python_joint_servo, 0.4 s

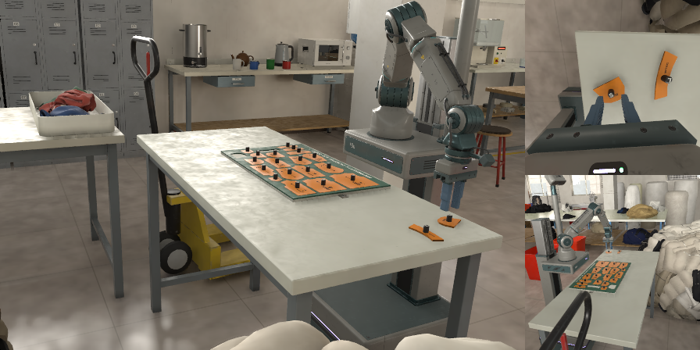R joints -48 48 29 94 -31 47 -5, 270 509 871, 1 -1 -100, 99 11 1, 32. Torso joints 536. Base. Camera 1276 1430 1329, -43 -85 -30, -90 44 4
arm.servo_j([-0.830, 0.840, 0.512, 1.645, -0.544, 0.813, -0.095])
arm.gripper.move(0.032)
torso.move(0.536)
base.move(0.000, 0.000, 0.000)

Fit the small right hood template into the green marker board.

arm.servo_j([-0.838, 0.851, 0.508, 1.640, -0.549, 0.804, -0.090])
